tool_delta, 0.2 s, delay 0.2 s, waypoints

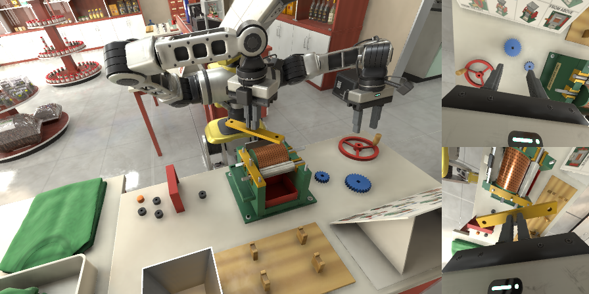R 50 324 484, 0 100 0, 79 0 -62, 9. L 409 428 565, 5 98 -20, -97 0 -25, 50. Base. Camera 661, -7 63 77, 99 11 0

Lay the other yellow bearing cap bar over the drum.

R559543520500500535491 L500501500500500500500 B500500500
